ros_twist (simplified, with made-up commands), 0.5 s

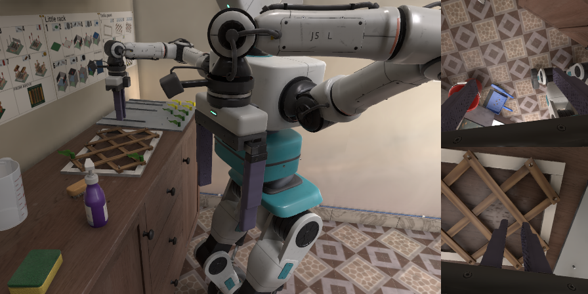R 339 -500 107, 1 0 -100, -55 -84 0, 23. L 364 347 238, 0 0 -100, 0 -100 0, 128. Base. Camera 592 710 529, -47 -78 -42, -87 50 4

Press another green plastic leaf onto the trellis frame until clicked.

right_twist: {linear: {x: -0.199, y: -0.135, z: -0.001}, angular: {x: -0.01, y: 0.00, z: -0.05}}
right_gripper: {position: 0.023}
left_twist: {linear: {x: 0.000, y: 0.000, z: 0.000}, angular: {x: 0.00, y: 0.00, z: 0.00}}
left_gripper: {position: 0.128}
cmd_vel: {linear: {x: 0.000, y: 0.000}, angular: {z: 0.000}}
